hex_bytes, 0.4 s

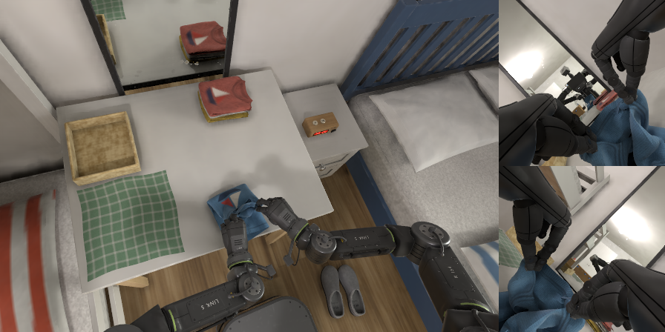R 157 836 233, -43 78 45, -58 -62 53, 0, tips 12 38 105, 21 37 104, 6 46 108, -8 36 47, -19 35 43. L 82 837 192, -14 78 61, 13 62 -77, 0, tips 16 -35 106, 21 -41 105, 7 -42 108, -8 -36 47, -18 -35 43. Base. Camera 1748, 14 91 39, 99 -15 0

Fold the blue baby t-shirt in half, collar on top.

80E7B18087DD7F97FCFFF80080080080080080080080080080080080080080080081485A8068168097F8FFF800800800800800800800800800800800800800800800800800800
